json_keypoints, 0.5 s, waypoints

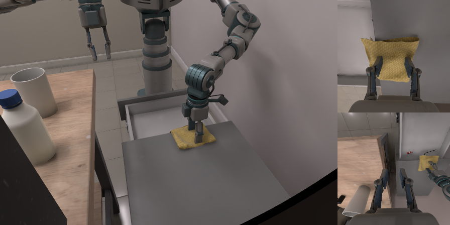R 388 -264 873, 15 -2 -99, 5 100 -1, 30. L 564 -7 616, -1 -2 -100, 100 -3 -1, 56. Camera 1078 -239 1139, -76 21 -61, 29 96 -3
{"right": {"points": [370.0, -261.8, 992.1, 386.6, -288.8, 873.7, 388.9, -238.6, 873.2]}, "left": {"points": [564.9, -4.9, 735.7, 602.1, -8.6, 615.5, 525.7, -6.4, 616.0]}}

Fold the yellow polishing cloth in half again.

{"right": {"points": [369.5, -261.4, 992.3, 386.5, -288.2, 873.9, 388.8, -238.0, 873.5]}, "left": {"points": [552.9, -4.7, 758.7, 596.6, -8.2, 640.7, 520.8, -4.9, 637.0]}}
